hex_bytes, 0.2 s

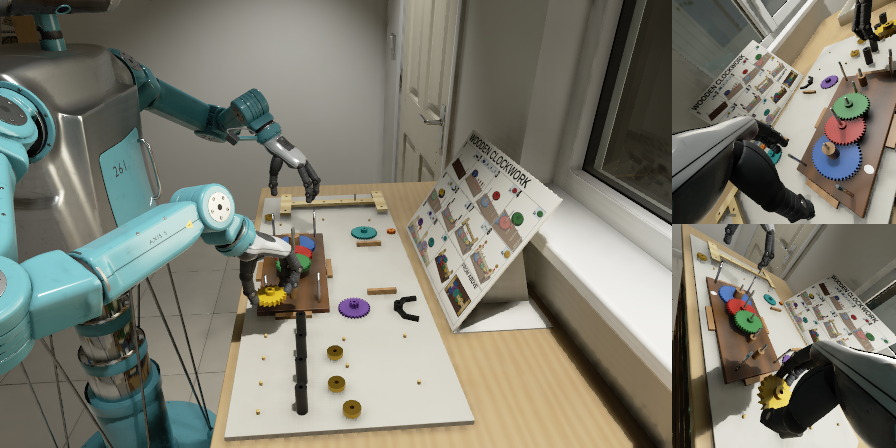R -118 462 653, 0 100 0, 77 0 63, 44, tips 16 15 124, 24 75 125, 7 74 125. L -110 430 1011, 0 100 0, -93 0 36, 80, tips 15 1 124, 24 -94 125, 6 -94 125. Base. Camera 564, 0 45 89, 100 1 0

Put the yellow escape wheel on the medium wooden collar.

8E69037948038019D0B1C8008008008008008008008008008008008008008008002A0800800800800800800800800800800800800
